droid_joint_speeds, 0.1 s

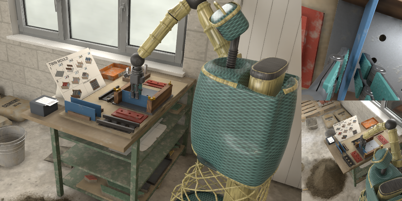R joints 144 2 26 114 -28 -37 32, 639 -21 840, 0 0 -100, 19 -98 0, 22. Torso joints 488. Base. Camera -481 1338 1654, 54 -72 -43, -79 -61 5

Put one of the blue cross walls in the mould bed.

[0.01, 0.00, 0.00, 0.01, 0.00, 0.00, 0.00, 0.65, -0.001, 0.000, 0.000, 0.00]
